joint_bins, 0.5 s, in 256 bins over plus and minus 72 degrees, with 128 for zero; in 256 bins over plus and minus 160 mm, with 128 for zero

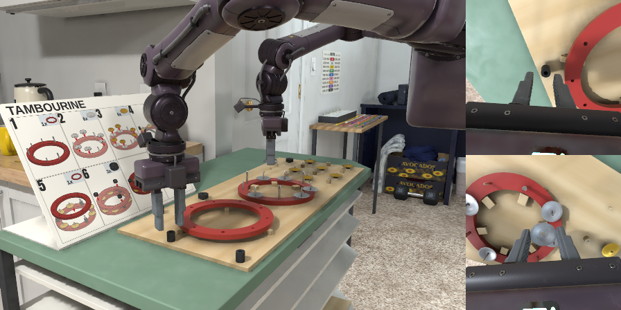R joints 103 20 -114 92 -70 11 131, 495 -74 87, 0 0 -100, 50 -87 0, 39. L joints 101 58 -119 92 -70 5 98, 492 357 51, 0 0 -100, -42 -91 0, 30. Torso joints 768. Base. Camera 24 887 334, 51 -83 -22, -85 -52 0

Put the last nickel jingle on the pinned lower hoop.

121 96 130 94 126 135 129 68 128 128 128 128 128 128 128 70 127 128 128 128
